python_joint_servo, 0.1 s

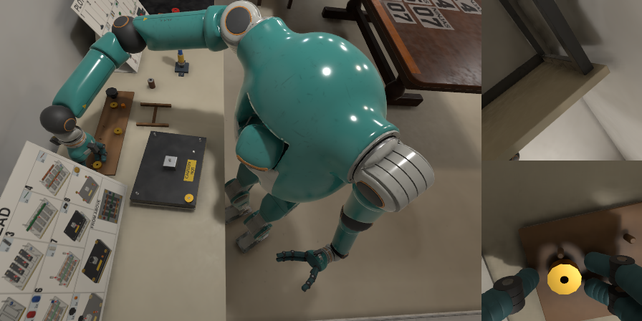R joints 66 58 -63 80 -102 78 -14, 523 -301 786, 0 0 -100, -64 -77 0, 35, tips 0 -27 145, 12 26 147, -12 26 146. L joints -11 4 36 25 -42 104 -107, 102 323 610, 97 -19 14, 7 81 58, 126, tips 0 75 145, 12 -74 147, -12 -74 147. Torso joints 470. Base. Camera 398 233 1544, -35 -36 -86, -84 53 12
right.servo_j([1.158, 1.005, -1.108, 1.401, -1.784, 1.356, -0.251])
right.gripper.move(0.035)
right.move_thumb(0.000, -0.027, 0.145)
right.move_index(0.012, 0.026, 0.147)
right.move_middle(-0.012, 0.026, 0.146)
left.servo_j([-0.196, 0.077, 0.625, 0.432, -0.729, 1.808, -1.871])
left.gripper.move(0.126)
left.move_thumb(0.000, 0.075, 0.145)
left.move_index(0.012, -0.074, 0.147)
left.move_middle(-0.012, -0.074, 0.147)
torso.move(0.470)
base.move(0.000, 0.000, 0.000)

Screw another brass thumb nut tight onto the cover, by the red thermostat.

right.servo_j([1.157, 1.004, -1.108, 1.401, -1.786, 1.354, -0.250])
right.gripper.move(0.033)
right.move_thumb(0.000, -0.024, 0.145)
right.move_index(0.012, 0.023, 0.147)
right.move_middle(-0.012, 0.023, 0.147)
